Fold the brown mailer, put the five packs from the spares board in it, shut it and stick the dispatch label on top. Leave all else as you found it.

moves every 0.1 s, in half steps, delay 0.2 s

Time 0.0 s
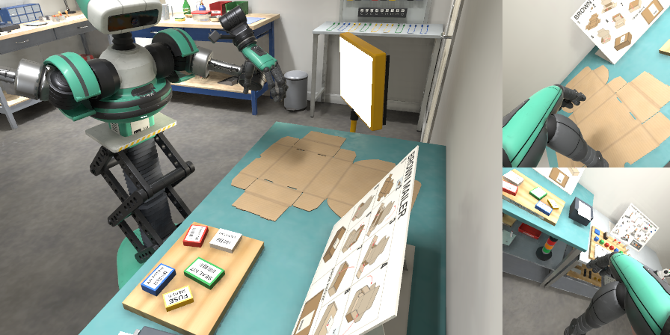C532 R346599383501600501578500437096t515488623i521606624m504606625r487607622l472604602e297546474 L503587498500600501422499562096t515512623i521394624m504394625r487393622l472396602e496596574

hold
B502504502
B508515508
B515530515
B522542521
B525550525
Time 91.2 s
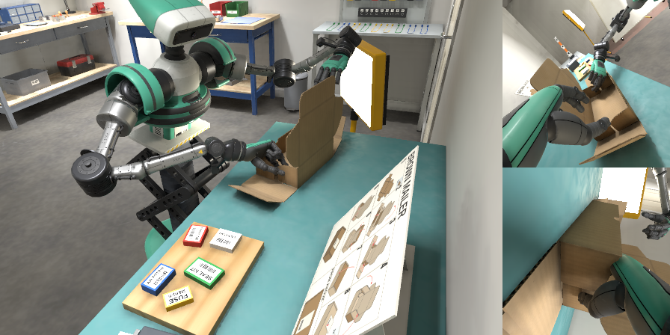C532 R515642476576552461549493587000t514540623i524551626m506551624r490543556l478541551e389620447 L557604543482595475554531578045t563445611i526384618m506387627r488451602l479460579e528609617

Lt489474479i500489490r500447481l486444489
Lt492491493i500495495m499491491r502483488l497475484
Lt494497500r501492492l501491492
Li498508509m500513512r503517512l507504505
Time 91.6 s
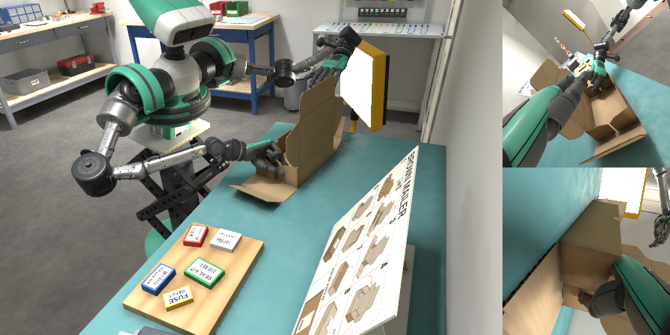C532 R515642476576552461549493587000t514540623i524551626m506551624r490543556l478541551e389620447 L557604543482595475554531578030t561398574i527358598m504348604r483361603l459383591e528609617

Li497506507m500517515r504516513l504504505
Li497515513m499517514r502517512l500514511
Li498516512m499519511r500519509l498515510
Li499517512m499519510r500519508l500515509
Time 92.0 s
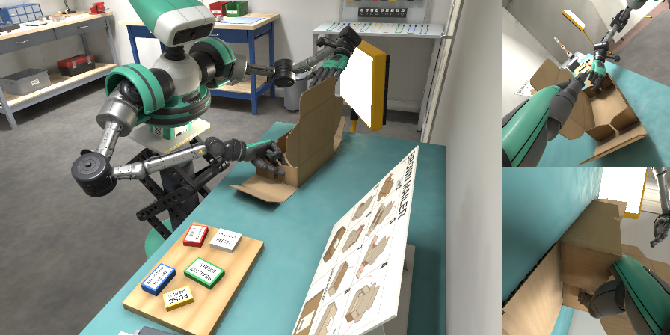C532 R515642476576552461549493587000t514540623i524551626m506551624r490543556l478541551e389620447 L557604543482595475554531578016t556396575i524366607m504363617r486375615l463387595e528609617

Li500518510m500520508r501519507l502515507
Li499519508m500521506r501520504l503516506
Li499519507m500521505r501518503l503516505
Li499517505m500521503r501513501l502514503
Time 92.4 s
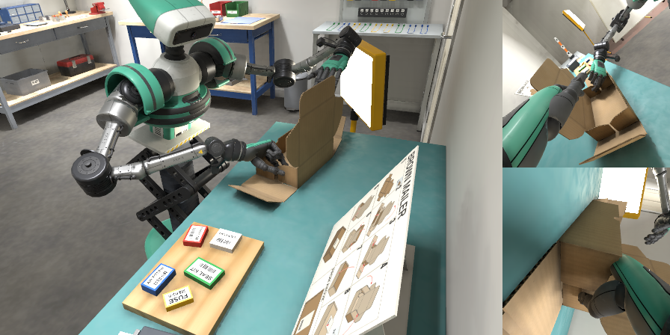C532 R515642476576552461549493587000t514540623i524551626m506551624r490543556l478541551e389620447 L557604543482595475554531578000t556396575i523392623m503389628r486401624l464408606e528609617

Li499513502m500516501r501509499
Li500506501m500511499r500506498
Li500503500m501507498r500506498
Li500506500m501506498r500506498l501500500
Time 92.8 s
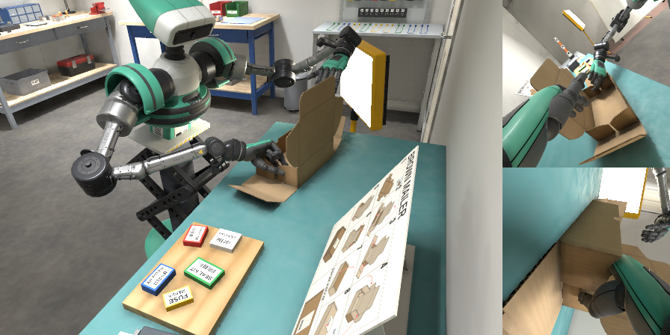C532 R515642476576552461549493587000t514540623i524551626m506551624r490543556l478541551e389620447 L557604543482595475554531578000t555396575i522410628m503413630r487417623l466421609e528609617

L507504499i500505500m500506497
L513504505499500502500i500505500m500506497
L520504515497500503500i500505499m500505497
L525506519496500505500
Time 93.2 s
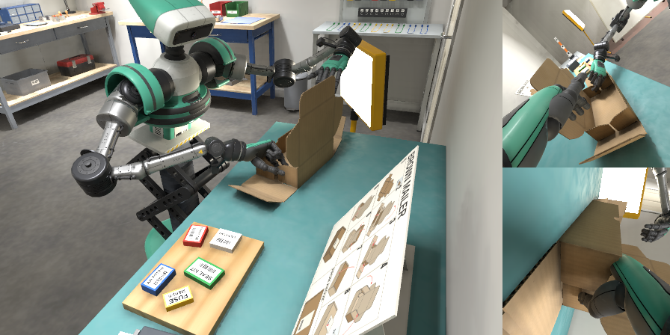C532 R515642476576552461549493587000t514540623i524552626m506551624r490543556l478541551e389620447 L557604543482595475554531578000t555396575i522415628m504420627r487422622l467421609e528609617

L526506520496498505500i500504499
L526506520497500503500i500505498
L526506522497500503500i500505499
L526504522496500505500
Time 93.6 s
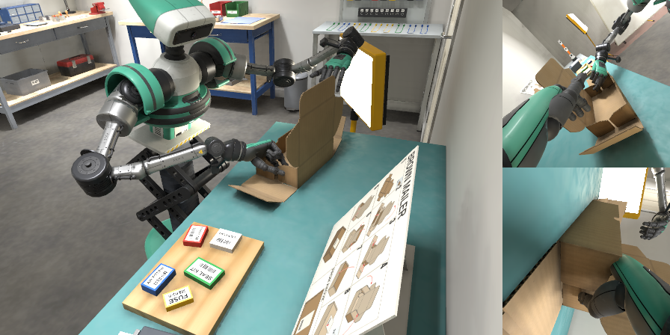C532 R515642476576552461549493587000t514540623i524551626m506551624r490543556l478541551e389620447 L561605548480594472553535577000t555396575i521422626m504422625r487422622l467421609e528609618

L526506520496498505500
L526506520495500502500
L525508519495500502500
L522518514496500505500
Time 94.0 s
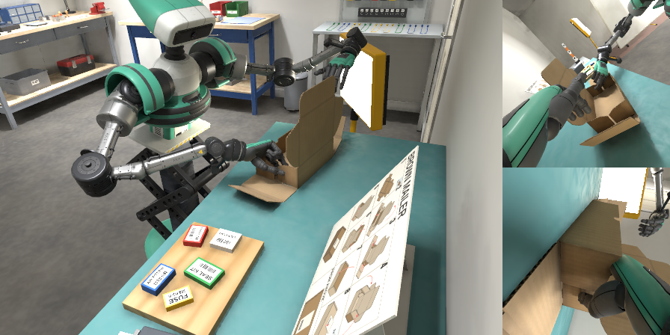C532 R515642476576552461549493587000t514540623i524551626m506551624r490543556l478541551e389620447 L565605553478592468552539576000t555396575i521425626m504422625r487422622l467421609e528609619

L516530509496500505500
L513540505496500505500
L512540507496500505500
L513540505496500505500
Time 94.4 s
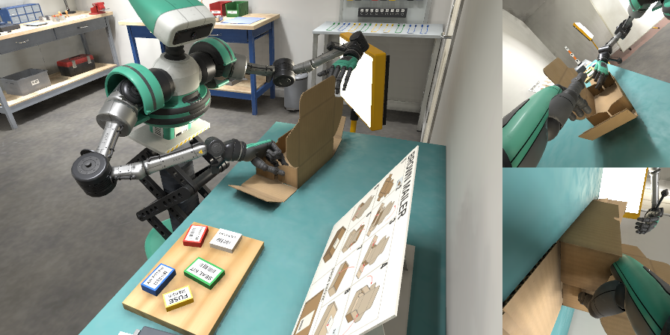C532 R515642476576552461549493587000t514540623i524551626m506551624r490543556l478541551e389620447 L568610556475590464551543574000t555396575i521425626m504422625r487422622l467421609e527610620

L511540505494500504500
L506554500493500506500
L504570495492500508500
L501580492491500507500
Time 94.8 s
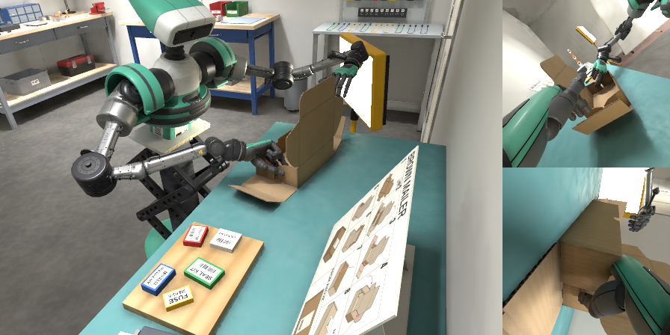C532 R515642476576552461549493587000t514540623i524551626m506551624r490543556l478541551e389620447 L568619557472587460549548572000t555396575i521425626m504422625r487422622l467421609e526614621

L501574492491500507500e486530507
L502552494
L504528495
hold
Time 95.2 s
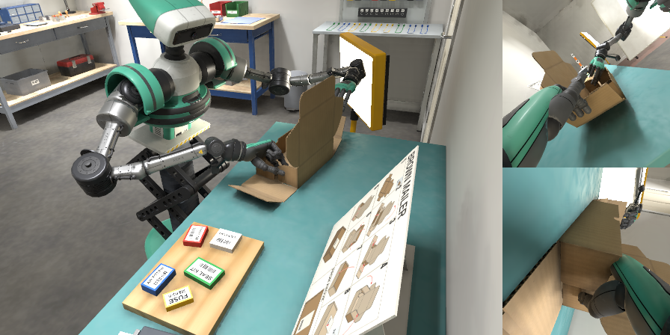C532 R515642476576552461549493587000t514540623i524551626m506551624r490543556l478541551e389620447 L568631556469584456548554570000t555396575i521425626m504422625r487422622l467421609e523620622

hold
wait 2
L489508476493500506500
L474510454487500510500
L464496441486500512500
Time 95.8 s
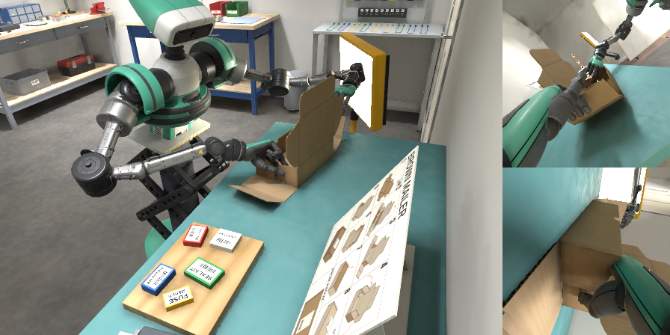C532 R515642476576552461549493587000t514540623i524551626m506551624r490543556l478541551e389620447 L567631555469583454547555569000t555396575i521425626m504422625r487422622l467421609e523621622

L465474444487500510500
L463470443487500510500
L462480441485500509500m500499500
L460492435485500511500e485528489
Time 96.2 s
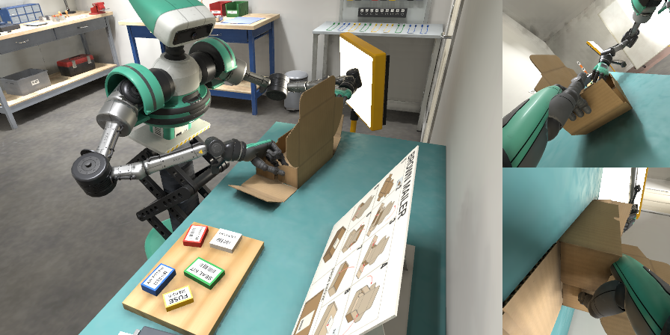C532 R515642476576552461549493587000t514540623i524551626m506551624r490543556l478541551e389620447 L559628544463577447543564563000t555396575i521425626m504423625r487422622l467421609e520627621

L458504435486500512500m500498501
L458514435i499499499
L459520437499498502500m500501500
L469524450510498491500i499498499
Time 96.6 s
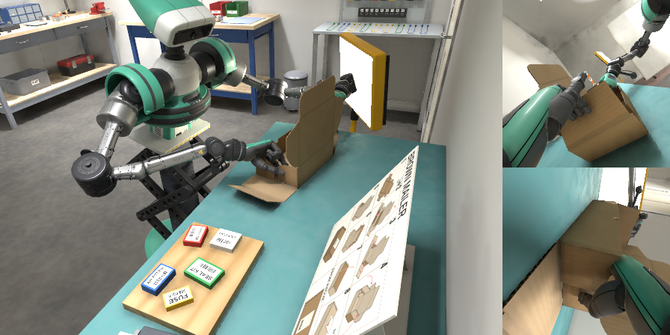C532 R515642476576552461549493587000t514540623i524551626m506551624r490543556l478541551e389620447 L550626533459570441539572557000t555396575i521426626m504421626r487422622l467421609e518632618

L482524466522500483500i500499500m500502499
L491524479530500480500i500500501
L496524483533500479500m500499500
R507534488 L493534482527502483500m500498501
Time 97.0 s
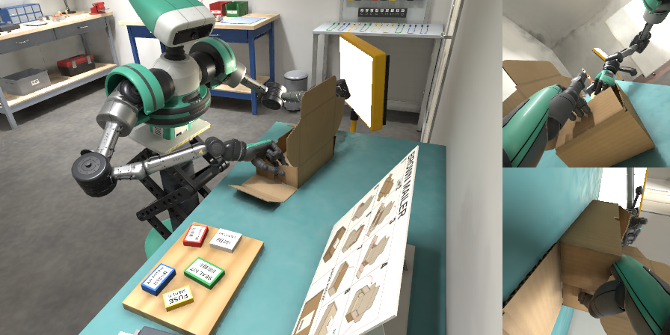C532 R516642476576552461549493587000t514540623i524551626m506551624r490543556l478541551e389620447 L544631524466579450545561565000t555396575i521424625m504424624r487422622l467421609e518632616

L487540479518502488500i501502500m500497502
L486538481509502495500m500498502
L491526485505502498500i502503499m500500501
Li501504499m500502499
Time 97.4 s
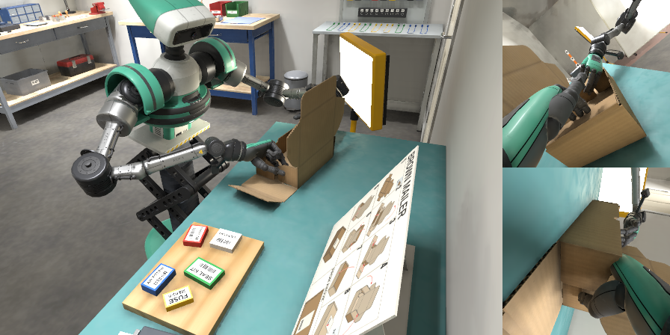C532 R515642476576552461549493587000t514540623i524551626m506551624r490543556l478541551e389620447 L542637522473588461550547572000t555396575i521424626m504420626r487422622l467421609e519631615

L502508494
Li499502500
Li498501500
Li497500501
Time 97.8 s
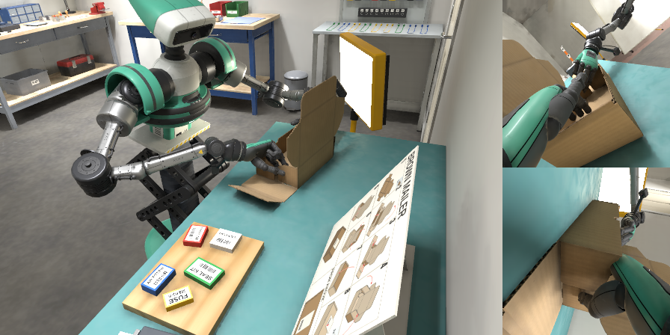C532 R515642476576552461549493587000t514540623i524551626m506551624r490543556l478541551e389620447 L541638521473589462551546573000t555396575i522426625m504422625r487422622l467421609e519631615

Li500509501m500511501r500512500l499516500
Lm499511501r499513500l497518499
Lm500512500r499513499l499517498
Lm500513498r500514498l502514497
